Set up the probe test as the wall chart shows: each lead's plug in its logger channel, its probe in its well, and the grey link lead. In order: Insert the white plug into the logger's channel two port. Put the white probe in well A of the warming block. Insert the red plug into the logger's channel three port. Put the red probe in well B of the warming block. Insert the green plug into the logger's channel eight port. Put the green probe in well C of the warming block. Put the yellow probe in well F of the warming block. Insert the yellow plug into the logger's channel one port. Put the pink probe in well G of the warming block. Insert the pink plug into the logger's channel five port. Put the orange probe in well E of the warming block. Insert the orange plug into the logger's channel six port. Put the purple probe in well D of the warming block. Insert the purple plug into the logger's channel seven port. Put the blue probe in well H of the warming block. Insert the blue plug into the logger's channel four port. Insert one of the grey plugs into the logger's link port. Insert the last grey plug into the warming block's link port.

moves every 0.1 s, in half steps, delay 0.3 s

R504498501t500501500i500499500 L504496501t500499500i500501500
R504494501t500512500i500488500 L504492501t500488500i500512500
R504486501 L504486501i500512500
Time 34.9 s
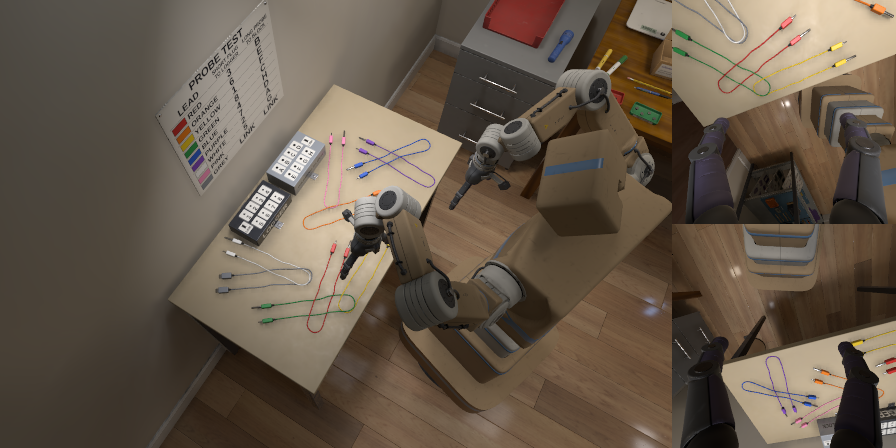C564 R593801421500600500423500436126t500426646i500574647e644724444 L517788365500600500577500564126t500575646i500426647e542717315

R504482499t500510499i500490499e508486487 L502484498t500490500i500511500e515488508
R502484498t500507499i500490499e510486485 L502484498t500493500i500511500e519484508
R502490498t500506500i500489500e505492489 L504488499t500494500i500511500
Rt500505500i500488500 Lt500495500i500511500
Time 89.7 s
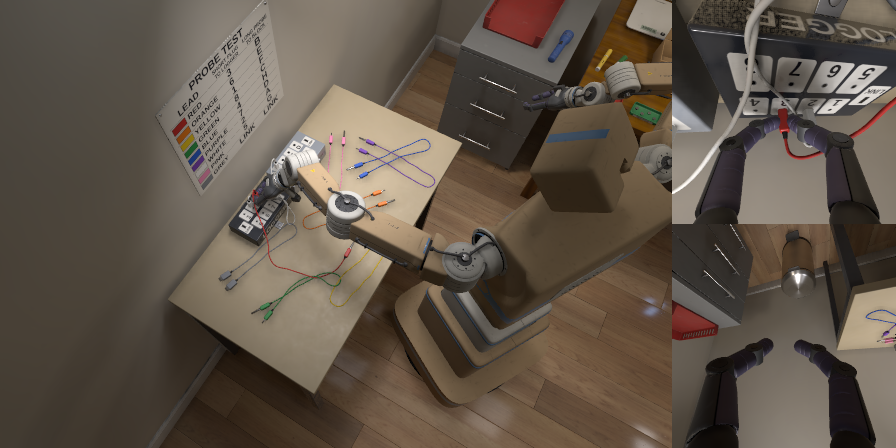C564 R652807505457573553421499438024t500479646i500520647e735744470 L436831436441579513467491406005t500511645i500489645e504761381

L502498496t500502500i500501499
L504496497t500507501i500493501
L515486492t500507501i500492501
L532470490t500506501i500492501
L554446487t500504501i500497501
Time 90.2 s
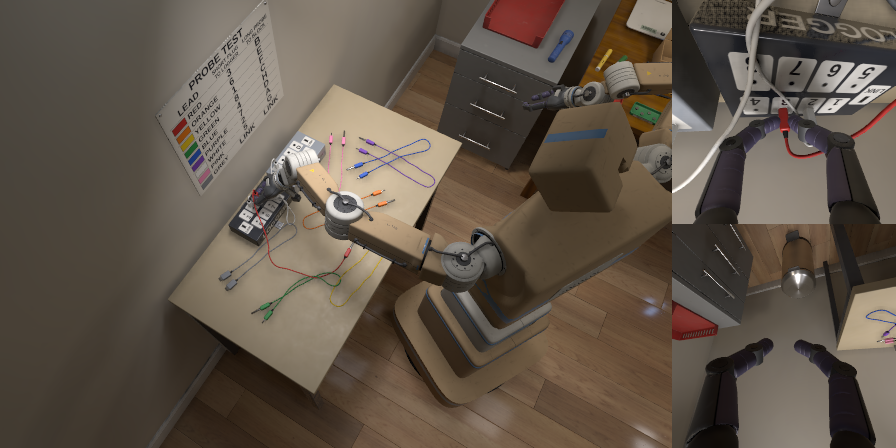C564 R652807505457573553421499438024t500479646i500520647e735745470 L436831436440579513467491406007t500513645i500489646e503760380

L573432481500498498500t500501500
L582428474502498496500t500499500i500501500
L583438466505494493500t500498500e492458469
L581458452517480476500e492450455
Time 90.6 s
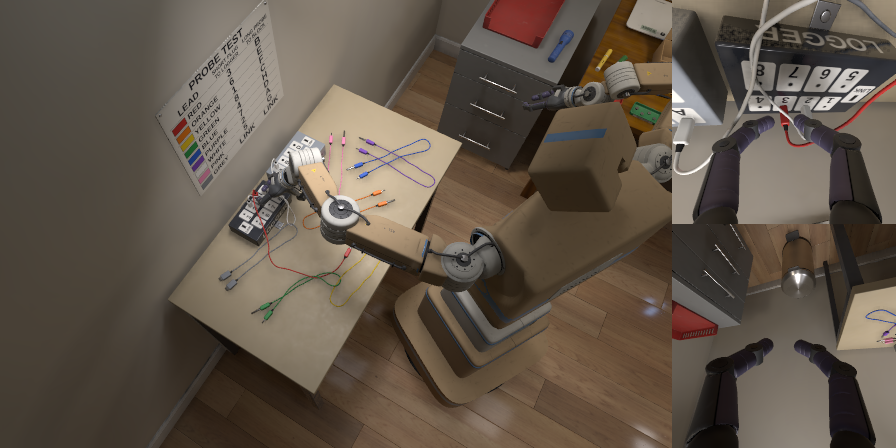C564 R652807505457573553421499438024t500479646i500520647e735745469 L442826434440579513467491406023t500520646i500481647e501756375

L578478439530466457500e488460432
L573496431535458446500e489474414
L572502428536454440500e491492400
L569510430534452438500e495512399
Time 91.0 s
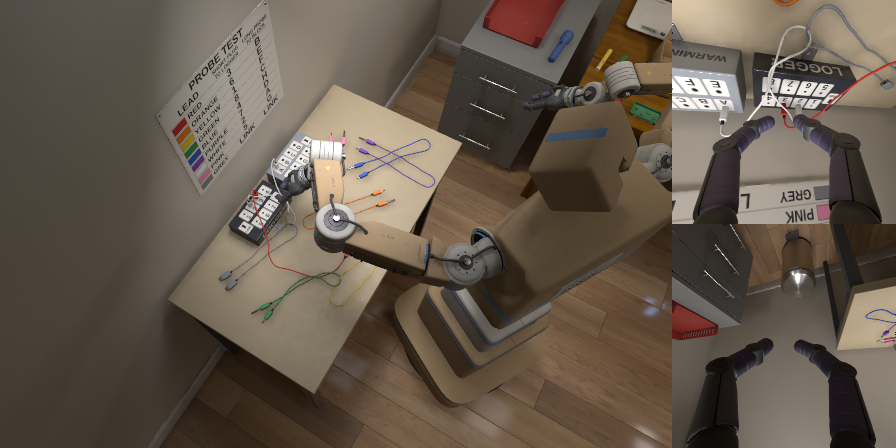C564 R652807505457573553421499438024t500479646i500520647e735744469 L459814427445582516473500404021t500519646i500481647e498747365

L565514434532452438500
L561518433530452437500
L561520431528452435500
L559524433527452433500
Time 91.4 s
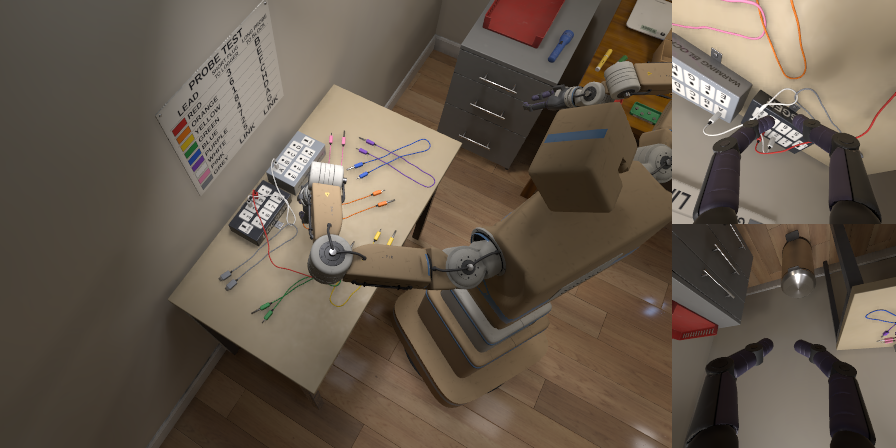C564 R652807505457573553421499438024t500479646i500520647e735744469 L474815413474593525510529405020t500518646i500481647e495746344

L557526435525454433500
L557534433523456430500
L554538436521458432500
L547540446517466442500e547532435
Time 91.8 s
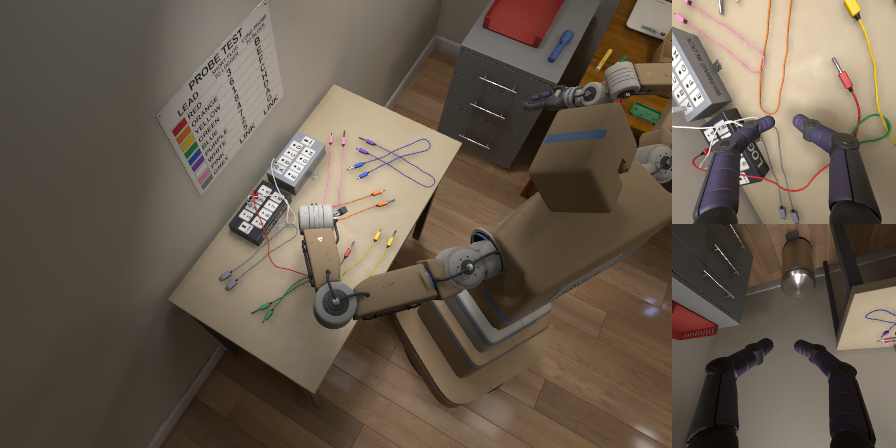C564 R652807505457573553421499438024t500479646i500520647e735745469 L487819400504591540555532423020t500518646i500481647e499755321

L538540454514476455500
L524534471509486475500
L514526484503494488500
L507512493
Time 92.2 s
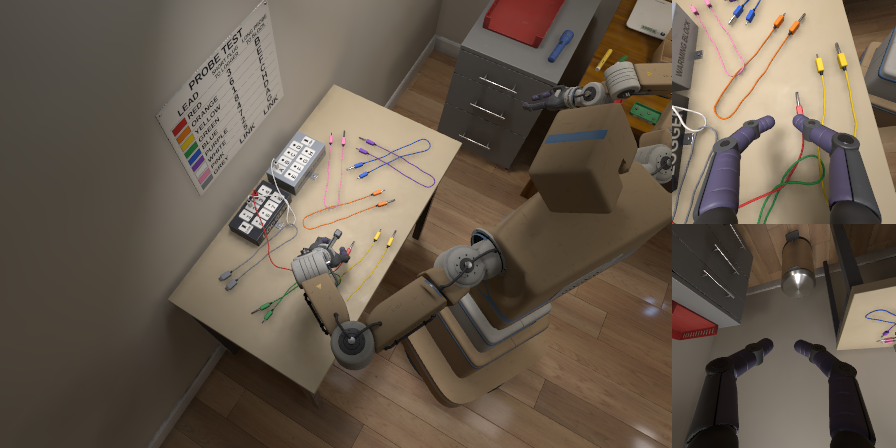C564 R652807505457573553421499438024t500479646i500520647e735744470 L499827388529577557584508447020t500518646i500481647e509763302

hold
hold
hold
hold
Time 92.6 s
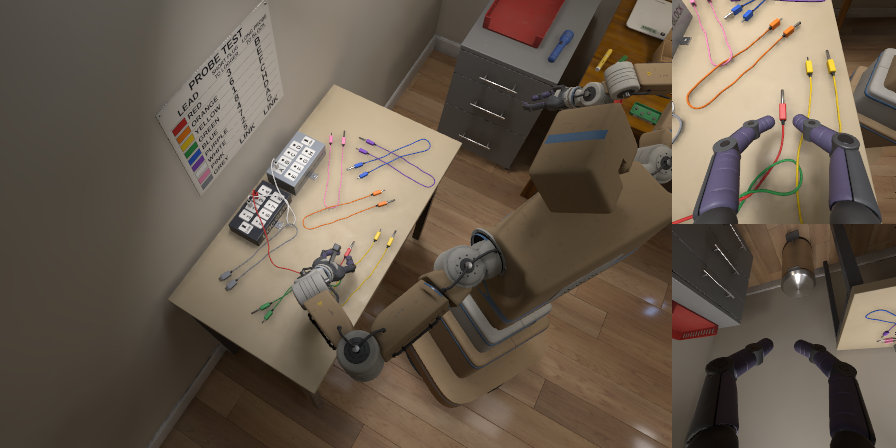C564 R652807505457573553421499438024t500479646i500520647e735744470 L502833384534570562588499452020t500518646i500482647e512765299

hold
L502496502
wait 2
L500498500
hold
L502498500500502500500t500502500i500498500
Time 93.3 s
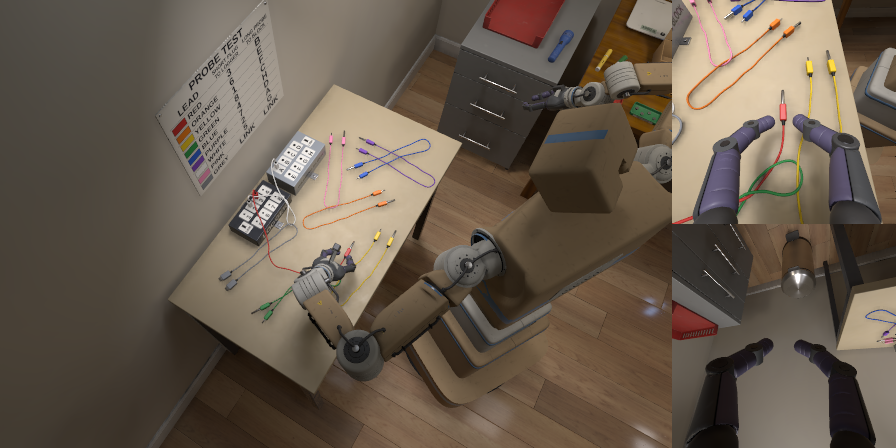C564 R652807505457573553421499438024t500479646i500520647e735744470 L502833384534571562588499452020t500518646i500482647e512765299

L505508507500510500500
L508522515500520500500
L509532525500530502500
L510536530500534502500
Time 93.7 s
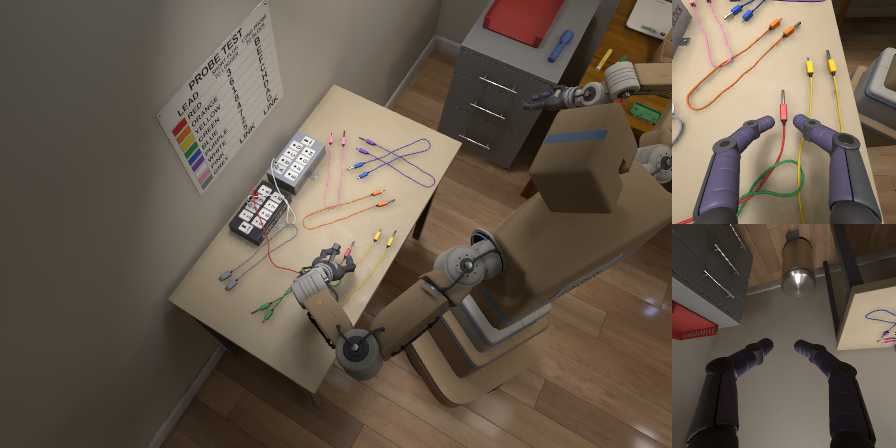C564 R652807505457573553421499438024t500479646i500520647e735744470 L502833385535570562587499451022t500519646i500481647e511764300

L509534521500526500500
L507532509500514500500
L504522501
L502512498
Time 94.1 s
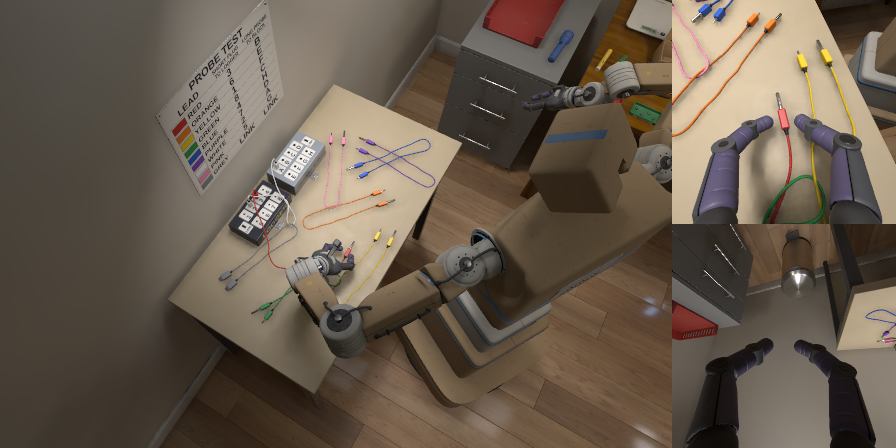C564 R652807505458573553421499438024t500479646i500520647e735744470 L504840390547571553575499434024t500520646i500480647e503761312

L502504498
hold
hold
Lt500495500i500505500
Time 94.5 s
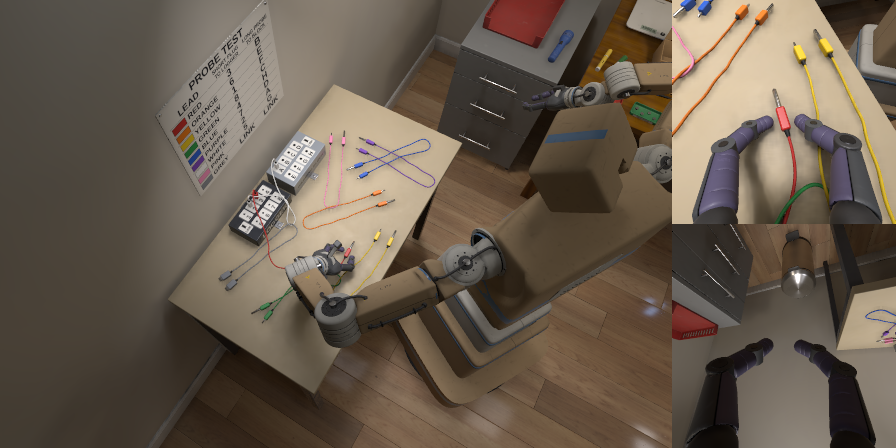C564 R652807505457573553421499438024t500479646i500520647e735744470 L504845390549570551572500431024t500520646i500480647e500761318

hold
Lt500495500i500505500
Lt500494500i500505500
Lt500494500i500505500
L500502500t500494500i500505500
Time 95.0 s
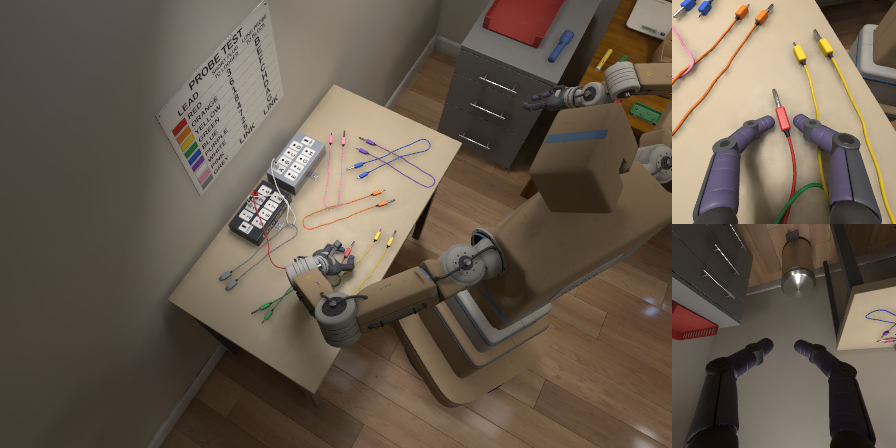C564 R652807505457573553421499438024t500479646i500520647e735744470 L504845390549570551572499431019t500518646i500482647e500761318

Lt500493499i500505500
L500502500t500494497i500507497
Lt500485493i500520490
Lt500477487i500532480
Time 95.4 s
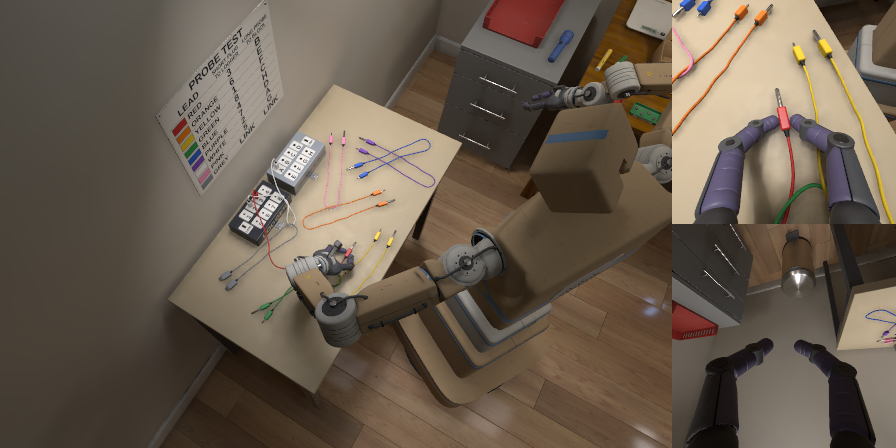C564 R652807505457573553421499438024t500479646i500520647e735744470 L505845390550570551572499431011t500515647i500487647e500761318

Lt500475486i500534478
hold
hold
L500480500
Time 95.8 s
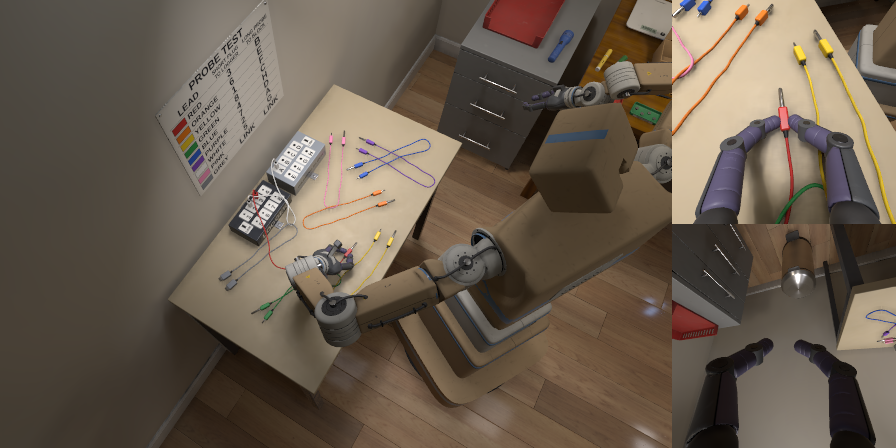C564 R652807505457573553421499438024t500479646i500520647e735744470 L504845391549570551572499431006t500512646i500489646e500761318

L497458506500500502500i500534478
L487432527502506516500t500479489i500531481
L474414549504514535500t500482491i500527485
L463414568505522557500t500480490i500530483
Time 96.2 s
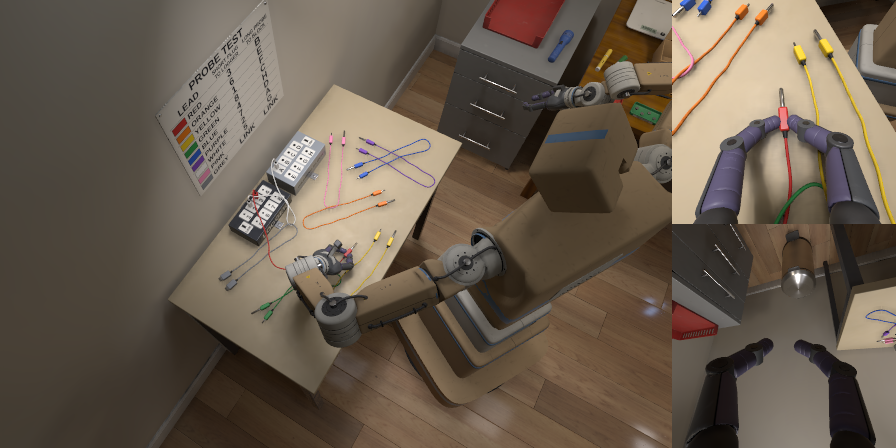C564 R652807505457573553421499438024t500479646i500520647e735744470 L504844391549571551573499431005t500511645i500489646e501761317

L458422577505530573500t500477488i500533479
L455430583504534581500i500534478
L453436587504534581500
L448440590500534579500
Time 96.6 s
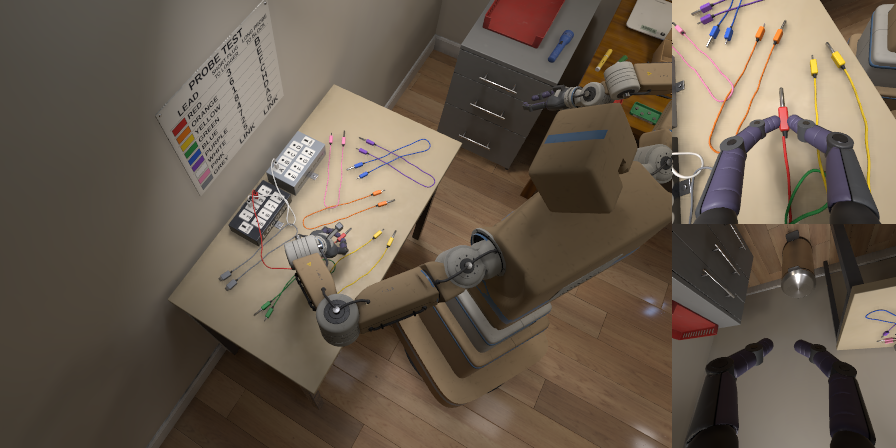C564 R652807505457573553421499438024t500479646i500520647e735744470 L499829400536579549564517425006t500511645i500489646e500758318

L448446592498534578500
L445450596494532576500
L445454596491532573500
L445458596485528567500
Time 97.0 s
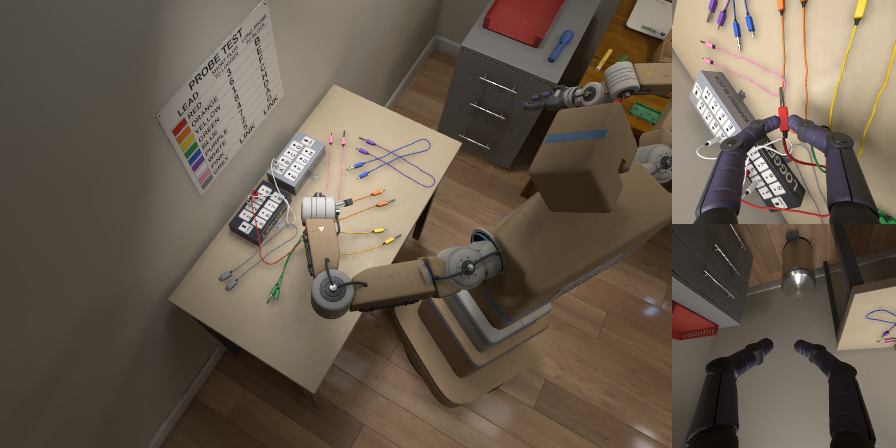C564 R652807505458573553421499438024t500479646i500520647e735744470 L487816418499588547525546415005t500511645i500489646e496751331

L443462596482526564500
L444468594477524558500
L446474592473520553500
L453484581472516543500e551488619
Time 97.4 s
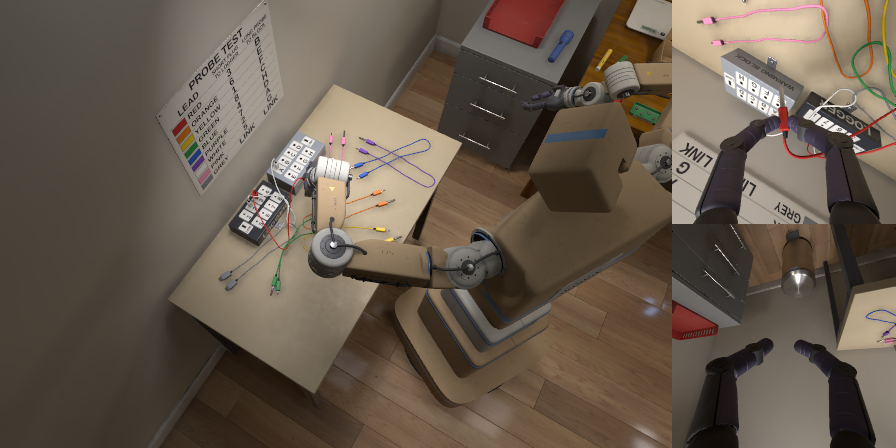C564 R652807505458573553421499438024t500479646i500520647e735744470 L475807438466582546481541411005t500511645i500489646e496743353

L459494569471514535500e558498612
L465502554471512524500
L472514543473510519500
L484534528484508512500
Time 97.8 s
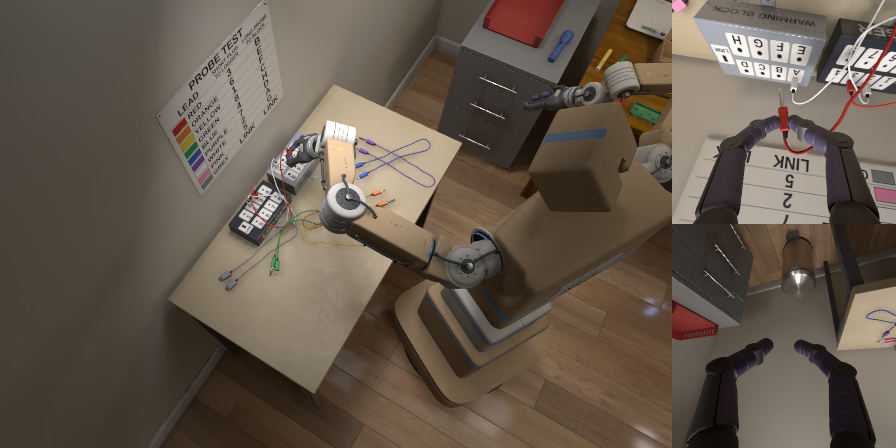C564 R652807505458573553421499438024t500479646i500520647e735744470 L463802457444573538456513411005t500511645i500489646e504739377

L492552515493504507500
L494552503
L498544498500500502500t500482492i500528484
L501530496t500488495i500520490
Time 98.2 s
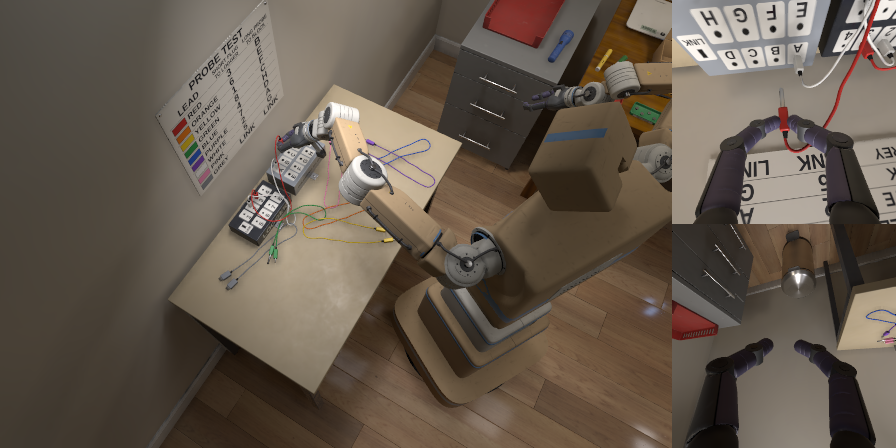C564 R652807505457573553421499438024t500479646i500520647e735744469 L457806467437572530449491415005t500511645i500489646e515743394

L502518496t500490496i500517492
L501508496
hold
L501498496
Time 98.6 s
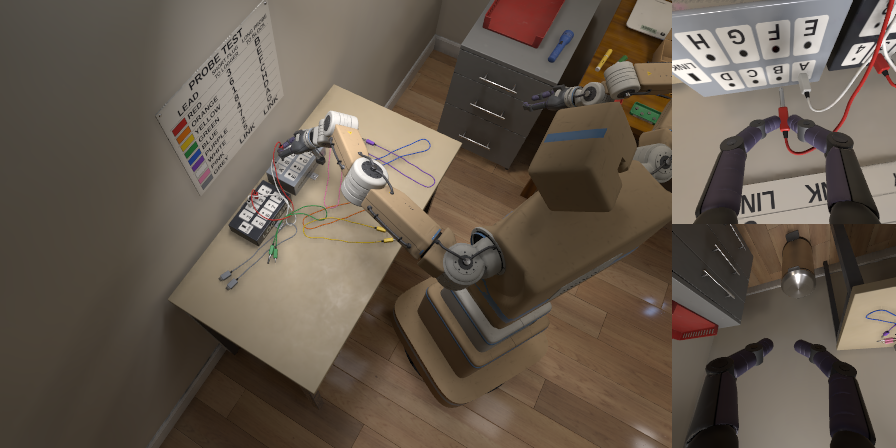C564 R652807505457573553421499438024t500479646i500520647e735745469 L456815468436571529449489415006t500512646i500489646e516750397

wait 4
L501498494
L501498492
hold
hold
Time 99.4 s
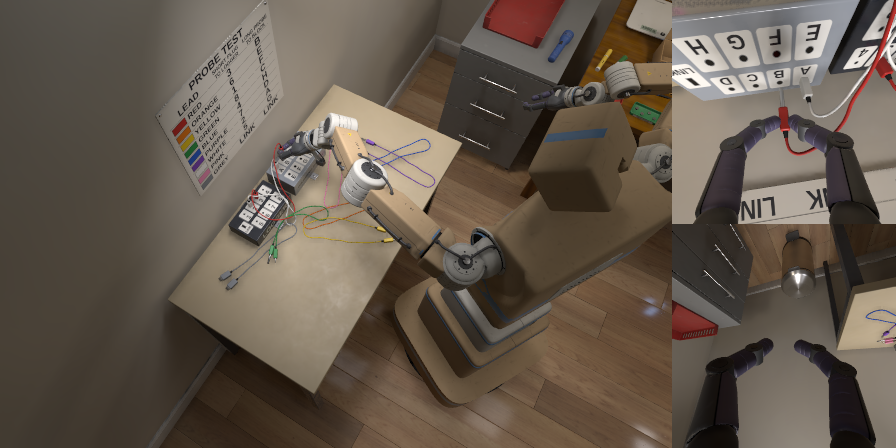C564 R652807505457573553421499438024t500479646i500520647e735745469 L456817468436571529449489415006t500512646i500489646e516750397

hold
L501500496504500501500
L499504494508500499500
L499504494
L501504496
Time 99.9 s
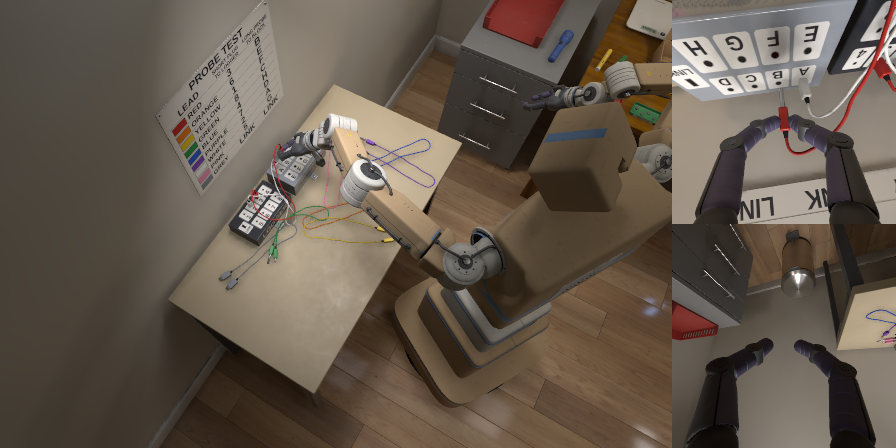C564 R652807505457573553421499438024t500479646i500520647e735745469 L456817467436571529449489415006t500512646i500489646e515750396

L500506498
L501506496
L501510496
L502514496
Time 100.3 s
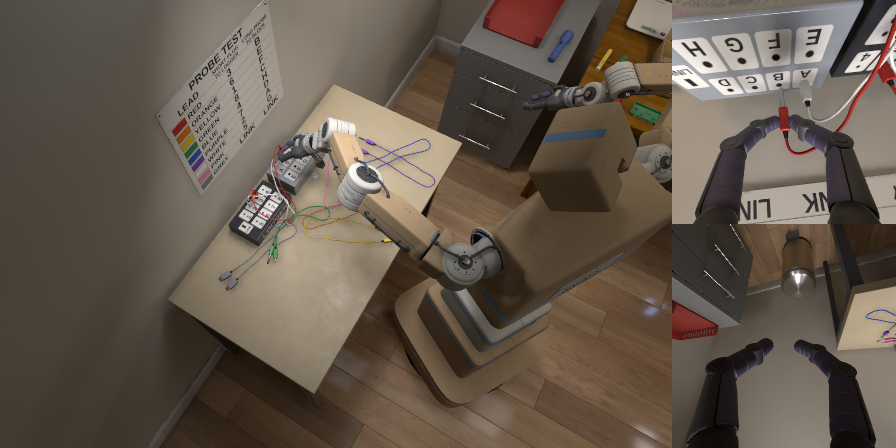C564 R652807505457573553421499438024t500479646i500520647e735745469 L456818467436570532449492415006t500512646i500489646e513751394

L502510496
hold
hold
hold
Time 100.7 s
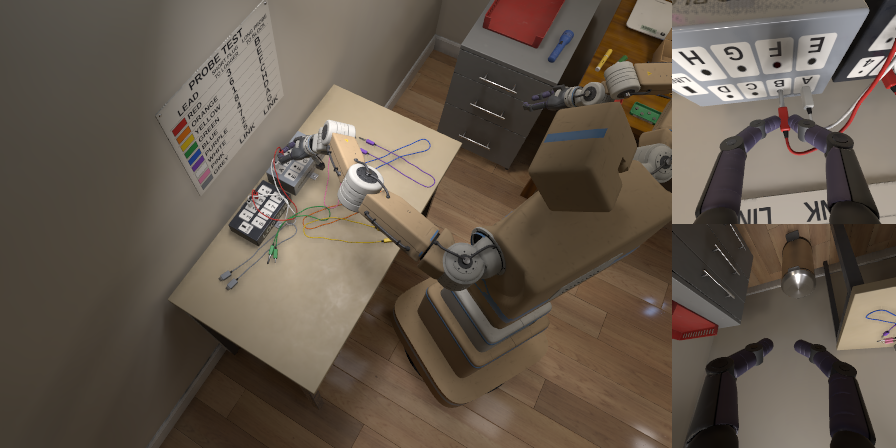C564 R652807505457573553421499438024t500479646i500520647e735745469 L456821467436570532449492415006t500512646i500489646e513753395

L501502496
L501506496
L501510496
L501512496t500486494i500521489
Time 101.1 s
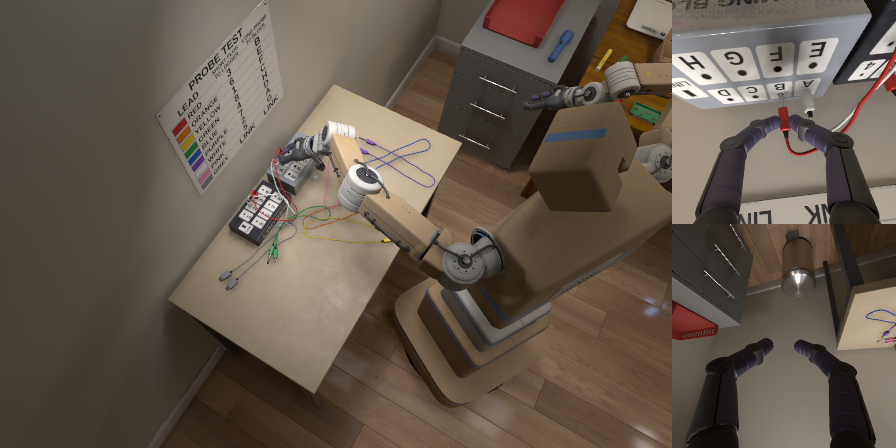C564 R652807505457573553421499438024t500479646i500520647e735745469 L456822467436570532449492415006t500512646i500489646e513753395

L501514496t500484493i500524487
L501514496t500481491i500527484
L501512496t500479490i500530482
L501516494t500477488i500533480
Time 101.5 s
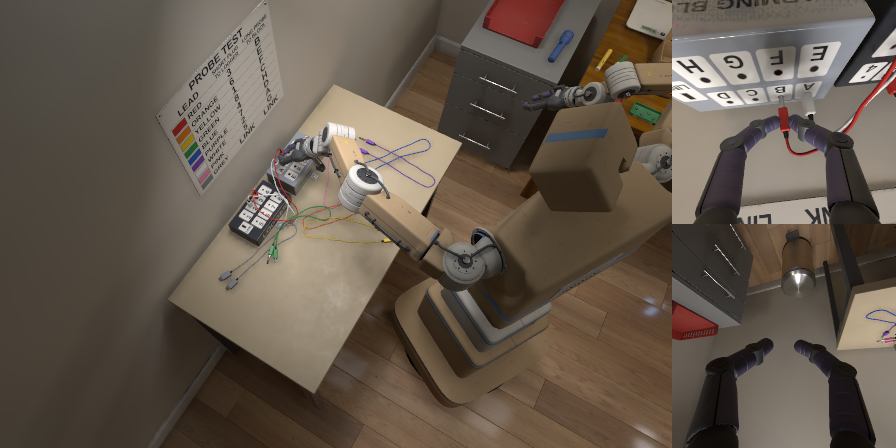C564 R652807505457573553421499438024t500479646i500520647e735745469 L456823467436570532449492414006t500512646i500489646e514754395

L501520494t500476487i500534478
L501522494
L501524494
L501518494
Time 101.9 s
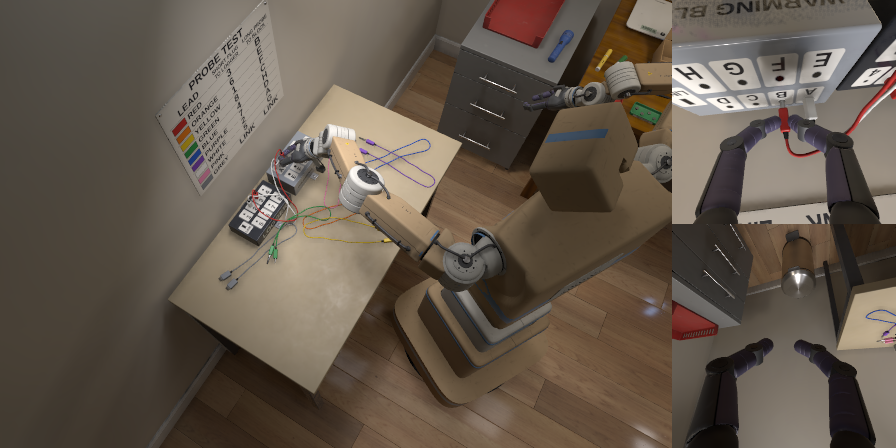C564 R652807505457573553421499438024t500479646i500520647e735745469 L456825467436569532449492414005t500512646i500490645e514755395

L503510494
hold
hold
L503504494500500500500t500482491i500527485
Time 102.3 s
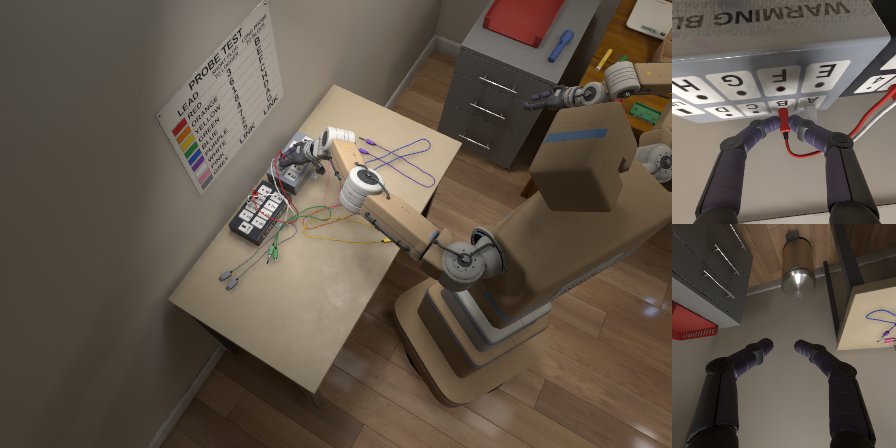C564 R652807505457573553421499438024t500479646i500520647e735745469 L455827468436570532449492414005t500512645i500490645e514757396

L502498496t500494497i500510496
L501496496t500501500i500499500
L503496494t500503500i500497500
L513486490t500504500i500496500
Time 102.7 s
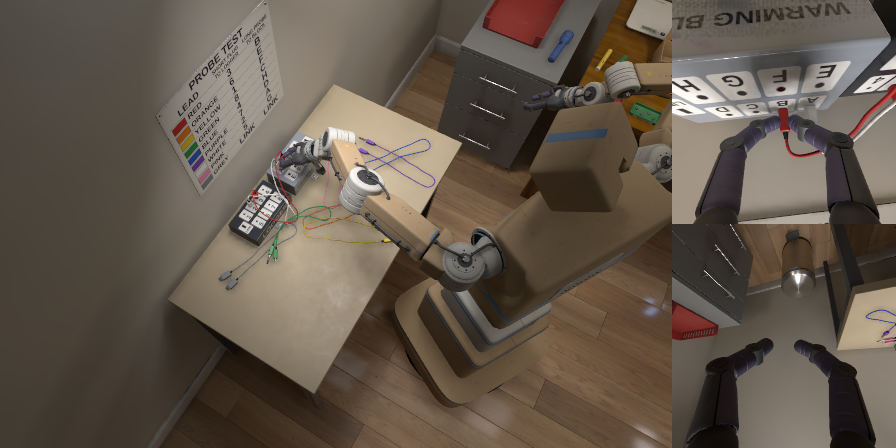C564 R652807505457573553421499438024t500479646i500520647e735745469 L456827468435569532449492414006t500512646i500490646e514757395

L526472483e489472489
L545450476i500497500e486454480
L563434468t500501500e485446472
L569430462500500498500t500501500i500498500e487448472
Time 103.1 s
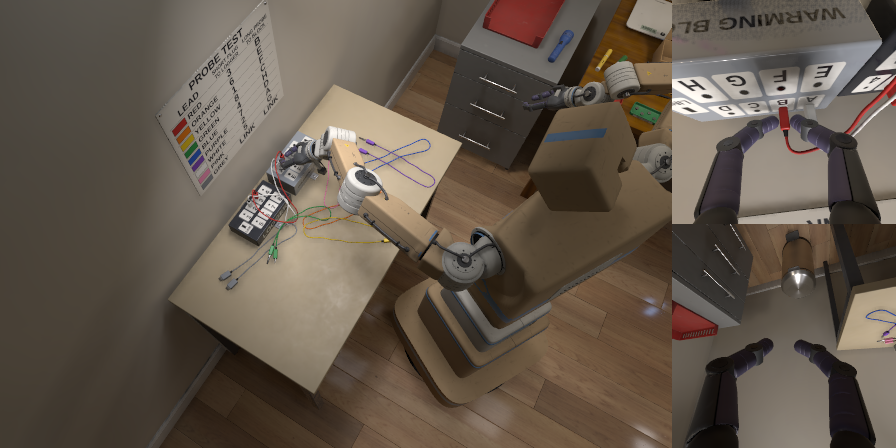C564 R652807505457573553421499438024t500479646i500520647e735745469 L457826467436569532449492414014t500516646i500486646e513756394

L572436459498502498500e492452471
L573450453497510494500t500501500e486460464
L573464449493520489500i500499500e480468451
L574476443494528485500e474474436
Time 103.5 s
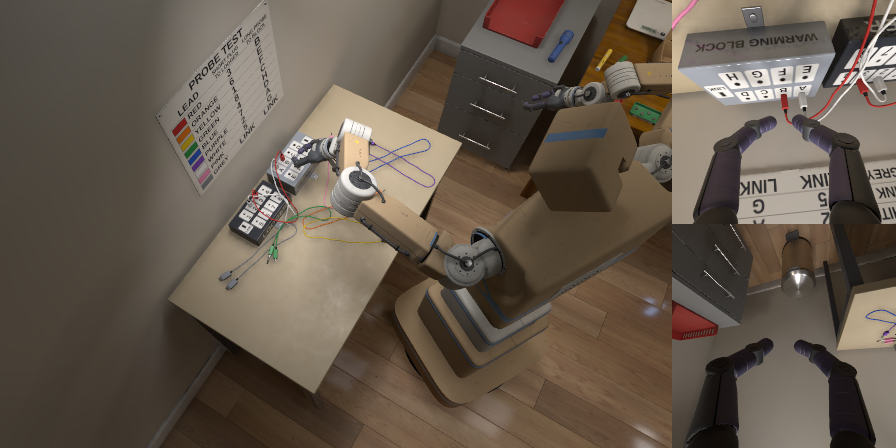C564 R652807505457573553421499438024t500479646i500520647e735744469 L470813460436569533448493415018t500518646i500483646e509745388

L574484441496534485500i500499501
L574490439498538486500
L572494441500540488500
L567498446501540492500
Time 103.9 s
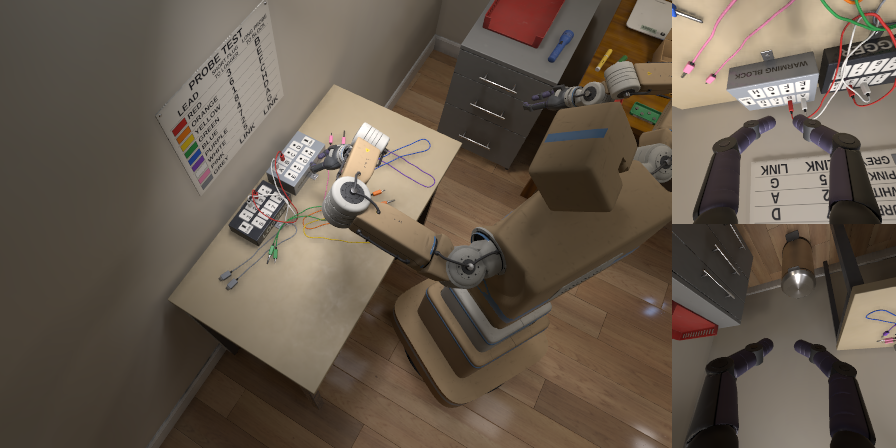C564 R652807505457573553421499438024t500479646i500520647e735745469 L486807449447574541435495424019t500518646i500482646e504737377

L558500453503536494500
L543500465504528497500
L527500479504518499500
L513500490
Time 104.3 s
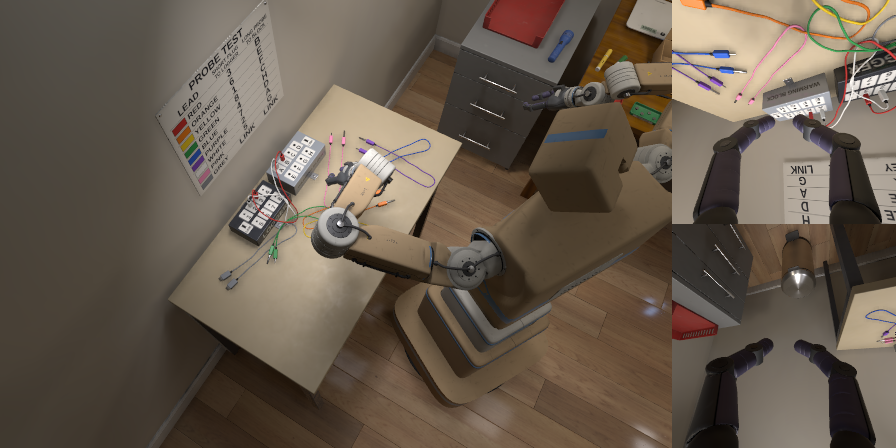C564 R652807505457573553421499438024t500479646i500520647e735745469 L500806438465577553416499445020t500518646i500482647e498738359

hold
L502498498
hold
hold
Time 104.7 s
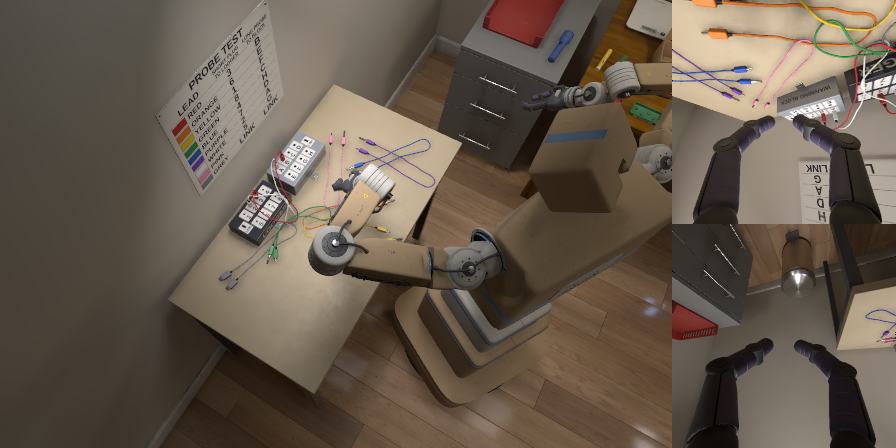C564 R652807505457573553421499438024t500479646i500520647e735745469 L505806434471576558411501455020t500518646i500482647e496742350

hold
hold
L500498500
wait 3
B501501502
B503503508
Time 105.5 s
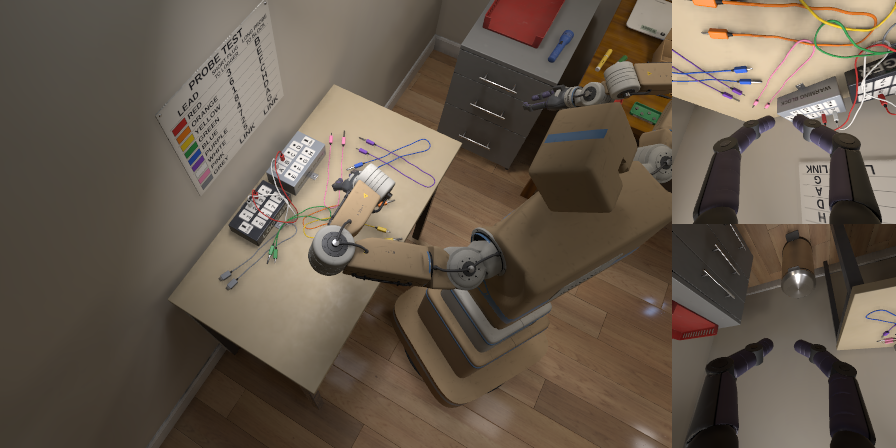C564 R652807505457573553421499438024t500479646i500520647e735744469 L505806435472576558411501455020t500518646i500482647e496742350

B505506518
B508509528
B510512536
B513516546
